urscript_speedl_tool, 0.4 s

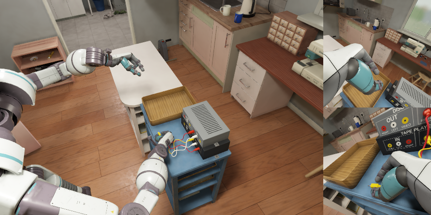R -88 1097 833, -41 57 71, 88 3 48, 8, tips 23 38 153, 24 79 155, 9 54 93. L -171 673 960, 69 68 -24, -33 0 -94, 9, tips 21 -38 153, 23 -79 155, 9 -55 93. Base. Camera 1113, -5 71 70, 100 7 0

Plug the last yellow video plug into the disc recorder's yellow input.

speedl(in_tool([-0.002, 0.002, 0.002, 0.00, 0.00, 0.00]), a=5) # right
rq_move(247) # right
set_thumb([0.000, 0.010, 0.000]) # right
set_index([0.001, -0.010, 0.000]) # right
set_middle([0.000, 0.000, 0.000]) # right
speedl(in_tool([0.000, 0.000, 0.000, 0.00, 0.00, 0.00]), a=5) # left
rq_move(235) # left
set_thumb([0.000, 0.000, 0.000]) # left
set_index([0.000, 0.000, 0.000]) # left
set_middle([0.000, 0.000, 0.000]) # left
set_base([0.000, 0.000, 0.000])
